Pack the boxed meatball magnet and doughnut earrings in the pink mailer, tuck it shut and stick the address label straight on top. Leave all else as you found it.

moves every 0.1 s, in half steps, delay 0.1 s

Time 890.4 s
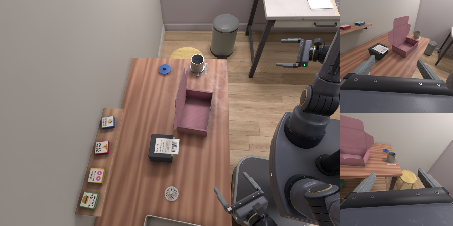C561 R617718447412529539530470591110e644629406 L539713296458532585590505543110e603627244

hold
R502494500 L500494500e500494500
R502480500e500480500 L500480500e500480500
R500466500e500466500 L502466498e500466500
R500458498e500460500 L502458498e500460500
R500462498e500462504 L500462500e496462498
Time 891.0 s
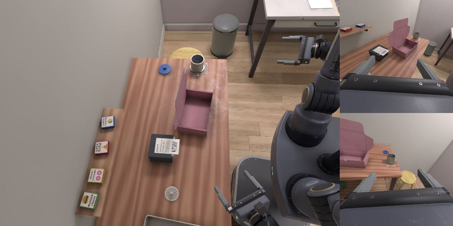C561 R617711447412529539530470591110e644623406 L539707296458532585590505543110e604621244

R502474500e502474504 L500474500e496474498
R500492500
hold
hold
hold
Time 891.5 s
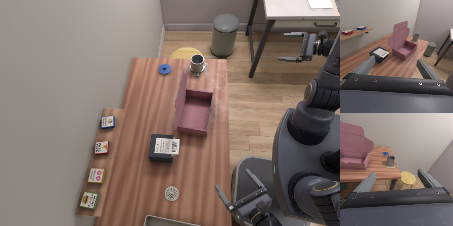C561 R617709448412529539530470591110e644620406 L539704297458532585590505543110e604617244

hold
B501498501
B506491503
B513479507
B520468512
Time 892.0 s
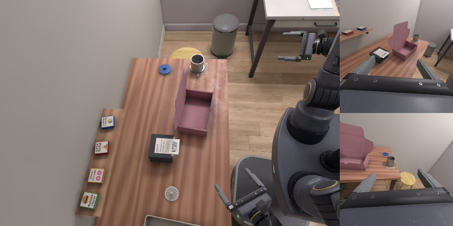C561 R615708451412529538529470591110e642620411 L538703299457531585590505544110e603617248

B526459515
B530452517
B532449518
B532450518
B530453517
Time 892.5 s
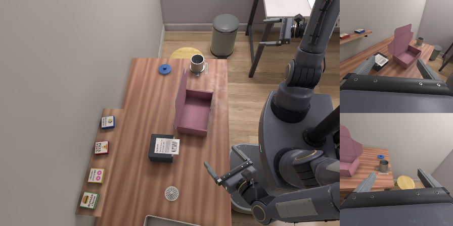C561 R595708479410529532523470593110e625620439 L529703322451532581587505550110e597617274

B525461514
B520468512
B513479508
B505491504
hold
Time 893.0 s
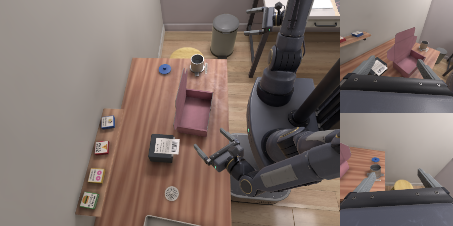C561 R583709494409529528520471594110e615619455 L523704335448532580585505553110e593617289

hold
hold
hold
hold
hold
